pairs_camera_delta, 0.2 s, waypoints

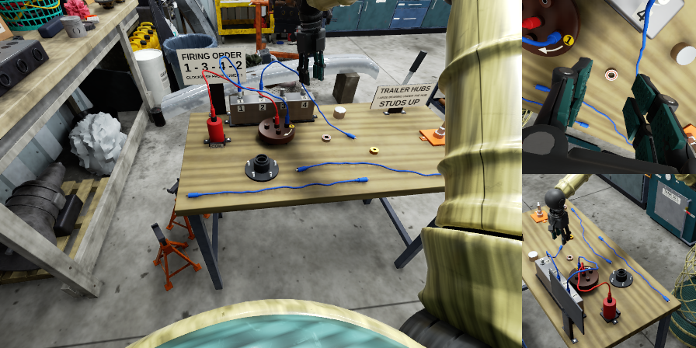R 181 -349 868, 15 75 65, 88 -40 26, 48. Base. Camera 618, 0 -69 -72

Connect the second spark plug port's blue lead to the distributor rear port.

position x=+40 y=+18 z=+6 rotation rx=-8.5 ry=+1.5 rz=-4.9 grip=+3 | base forward=+0 left=+0 turn_left=+0.0
